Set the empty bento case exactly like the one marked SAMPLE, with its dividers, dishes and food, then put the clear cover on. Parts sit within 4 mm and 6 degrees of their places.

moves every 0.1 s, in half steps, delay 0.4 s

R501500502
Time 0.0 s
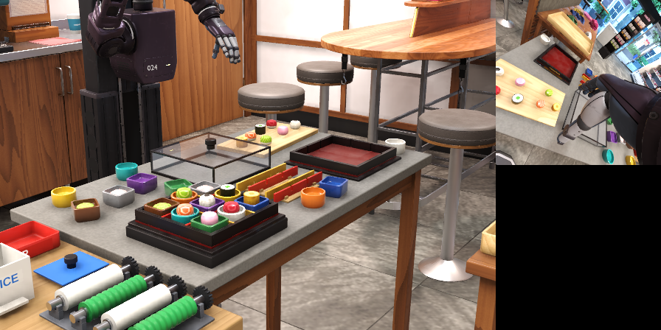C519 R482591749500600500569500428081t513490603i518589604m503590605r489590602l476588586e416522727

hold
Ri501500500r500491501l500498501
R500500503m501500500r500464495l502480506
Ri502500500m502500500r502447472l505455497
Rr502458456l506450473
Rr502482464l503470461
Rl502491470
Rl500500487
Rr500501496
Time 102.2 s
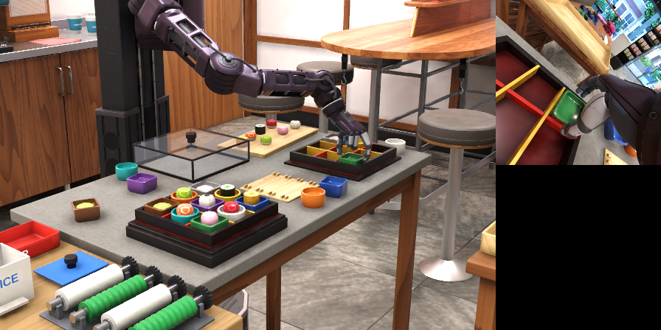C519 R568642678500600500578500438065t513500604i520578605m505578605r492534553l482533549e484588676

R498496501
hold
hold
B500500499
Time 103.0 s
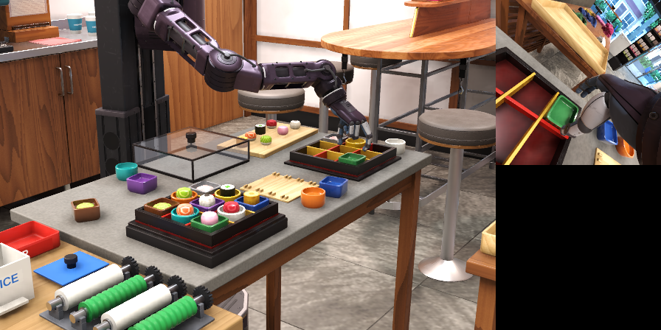C519 R568636678500600500578500438065t513500604i520578605m505578605r492534555l482533550e484586674

R496500498 B495482440
B496483443
B497486454
B498491469
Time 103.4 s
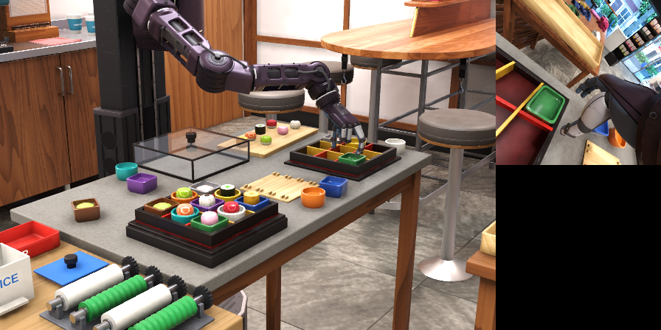C519 R560636666500600500573500432065t513500604i520578605m505578605r492534555l482533550e475586668

B499496487
hold
hold
hold
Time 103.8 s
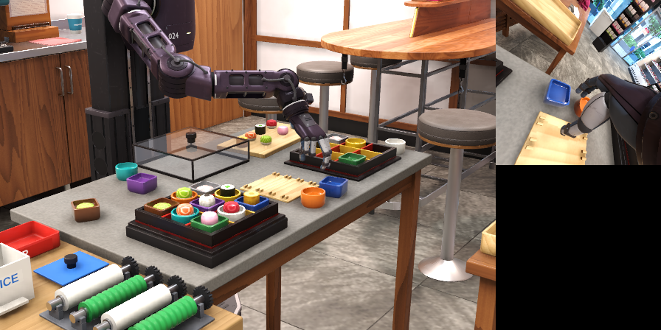C519 R537636640500600500561500421065t513500604i520578605m505578605r492534555l482533550e455586657

R497498500
hold
hold
hold
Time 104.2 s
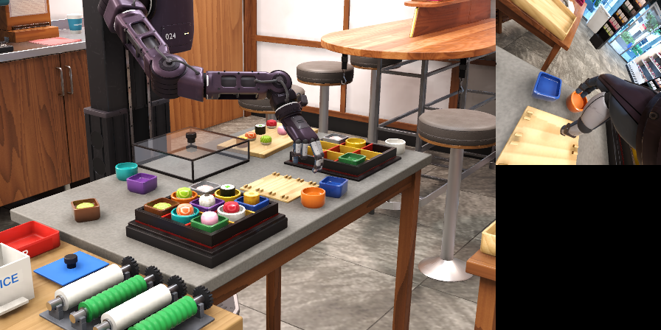C519 R534636638500600500560500420065t513500604i520578605m505578605r492534555l482533550e452586656

R494484502500498500500
R482470497500494500500
R447464488500484500500
R409470478500474500500
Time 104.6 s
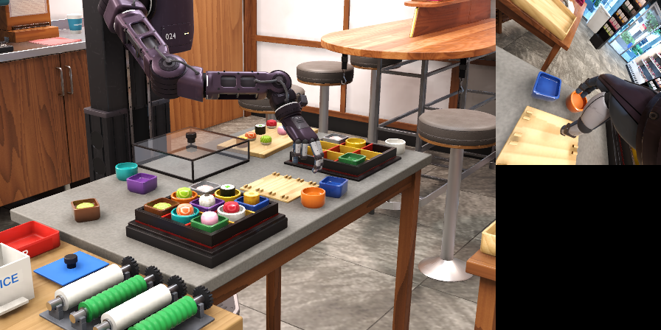C519 R534636637500600500560500420065t513500604i520578605m505578605r492534555l482533550e452586656

R380482472500466500500
R366492468500460500500
R361498468500458500500e344462458
R358498467501458502500
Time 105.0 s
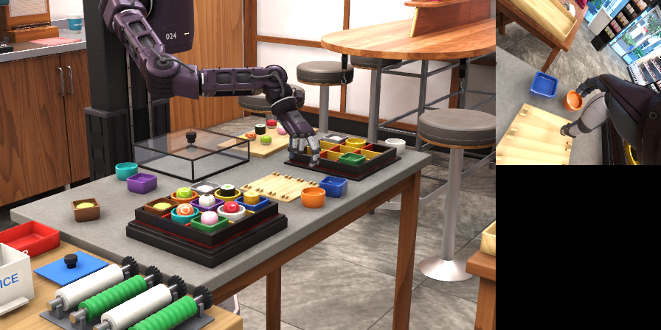C519 R530632636500600500563500423065t513500604i520578605m505578605r492534555l482533550e446585652

R358500467501458502500
R358500467501458502500
R361500468500458500500
R359500466501458502500
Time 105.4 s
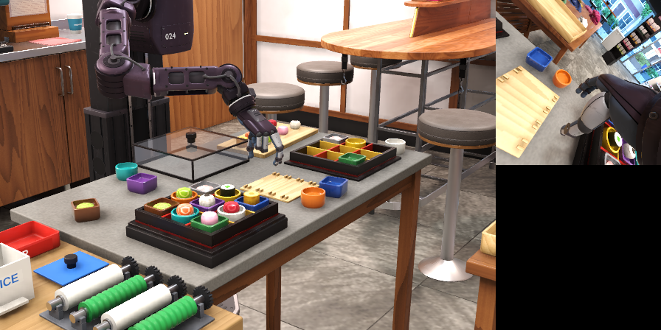C519 R505629630500600499581499441065t513500604i520578605m505578605r492534555l482533550e418581642

R359500466501458502500
R358500465501458502500
R359498463500458500500
R361498465500458500500
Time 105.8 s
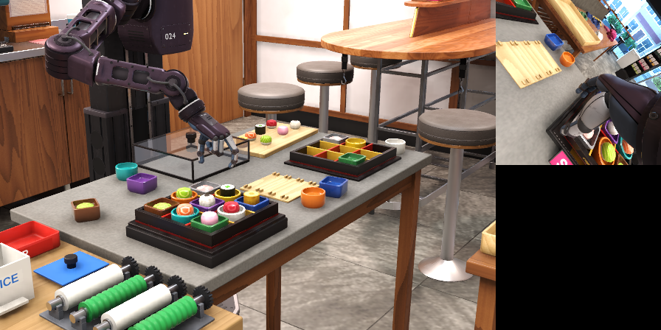C519 R477629623500600499594500466065t513500604i520578605m505578605r492534555l482533550e391569640

R364498465502458499500
R366498468502458499500
R368502467500456497500
R372510468499458498500
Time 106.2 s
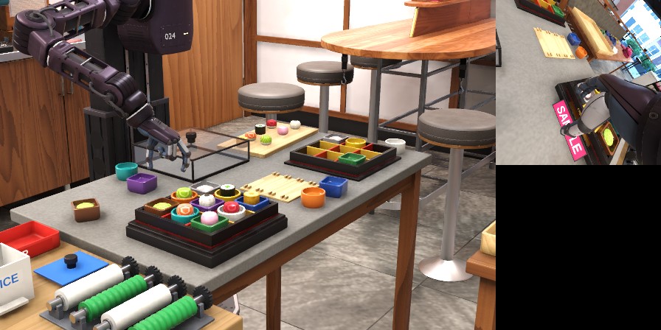C519 R449630616499600500600501494065t513500604i520578605m505578605r492534555l482533550e375556645

R400532476500468500500
R434552485501478502500
R471556494
R492546499
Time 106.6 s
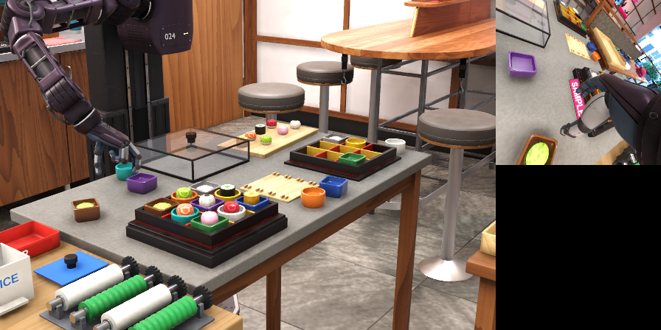C519 R422630609500600500598500522065t513500604i520578605m505578605r492534555l482533550e370550648

R501524502498500501500
hold
hold
hold
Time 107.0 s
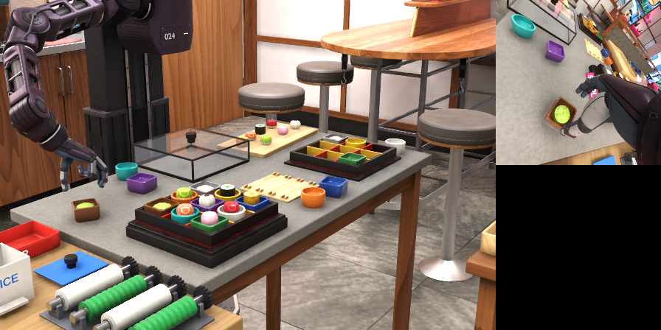C519 R407638604501600501593499538065t513500604i520578605m505578605r492534555l482533550e373557646

hold
hold
R504498502
hold
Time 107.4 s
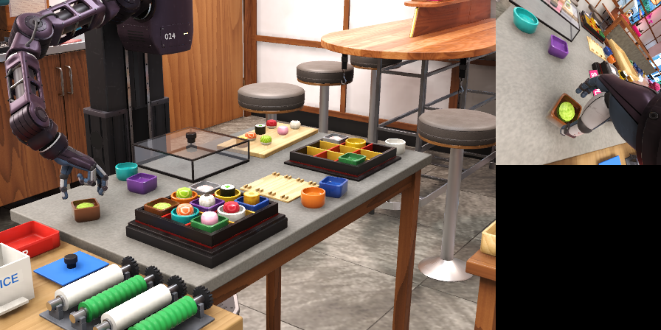C519 R406641604500600500593500538065t513500604i520578605m505578605r492534555l482533550e374560646

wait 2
R504512502
R504524502
R504532502500498500500
R501528502
R503516503
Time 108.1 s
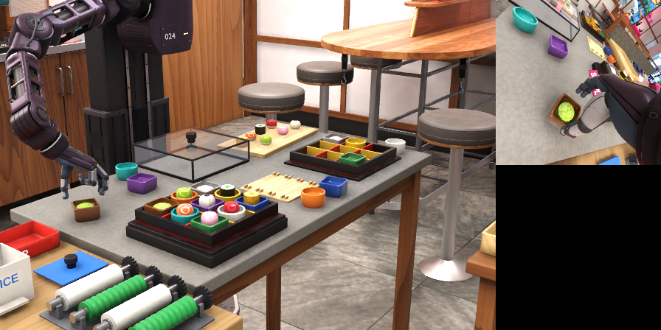C519 R407641604500600500593500538065t513500604i520578605m505578605r492534555l482533550e374560646

hold
hold
hold
Rt500505500i500493500m500495500
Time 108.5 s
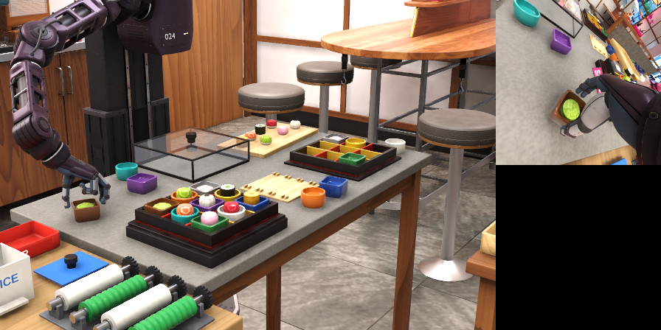C519 R407647604500600500592500539065t513500604i520578605m505578605r492534555l482533550e377564645

hold
Rt500505500i500494500m500495500
Rt500501500i500494500m500495500
Ri500499500m500495500
Rm500498500
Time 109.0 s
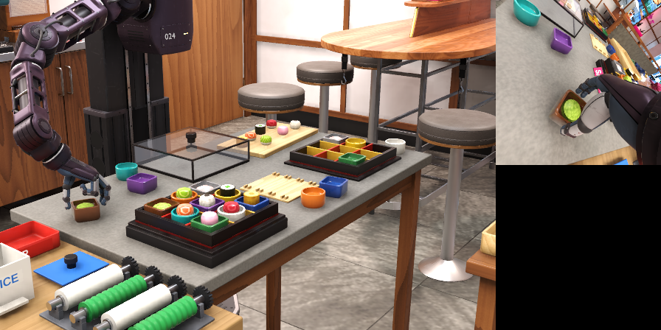C519 R407647604500600500592500539063t513501604i520576605m505577605r492534555l482533550e377565645

Rt500507500i499498500
Rt500512500i499495500m500498499r499500498l500501498
R501496502t500515500i499493500m500495499l501500498
R501482502r500500498l501500498
R504464505i500492500m500493499r500500498l501500498
R514438509r500500498l500500498
R528420520500498500500t501513499r500500498l500500498
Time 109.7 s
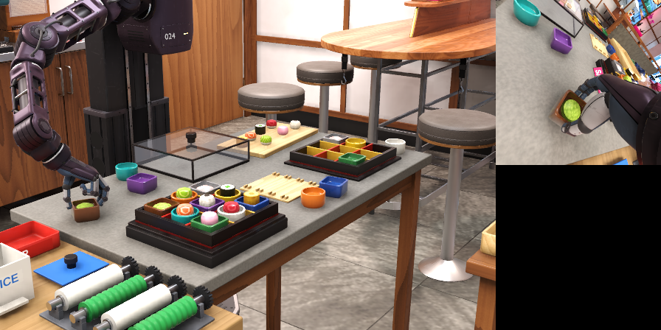C519 R407647604500600500592500539055t513504604i520571605m505572605r492534554l482533549e377565645

R561432545500492500500
R592460566500490500500r500500498l500500498
R611486579500488500500
R616494582500488500500
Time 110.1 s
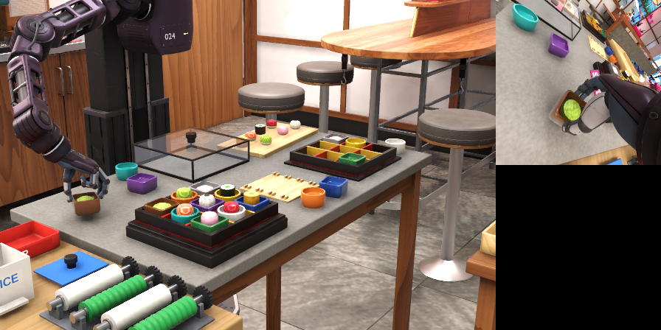C519 R408641605500600500592500538054t512505605i520571605m505571605r492534552l483533547e374560646

R616498582502488499500r500501498l500501499
R616498582502488499500
R615500580502488499500e540536482
R615498580500488500500
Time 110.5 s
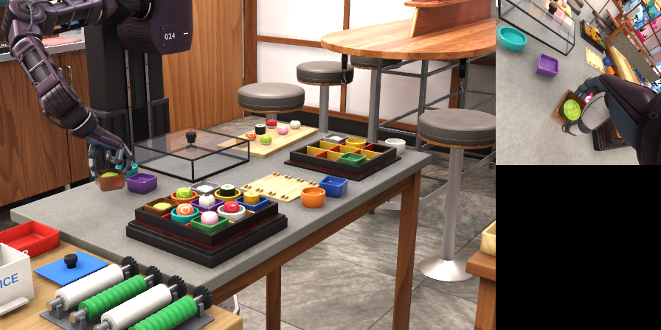C519 R423632615500600499590501544053t512505604i520571605m505571605r492534549l482533545e371552647

R615498580500488500500
R615500583502488499500
R613500582502488499500
R612498580500488500500
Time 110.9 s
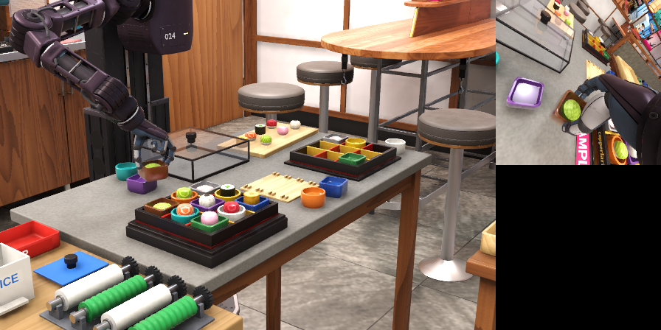C519 R446632631500600500586500551053t512505604i520571605m505571605r492535548l482534544e376558645

R612498580500488500500e599542488
R615498583499488498500e608538493
R613498582499488498500e612536501
R612498580500488500500e615534511
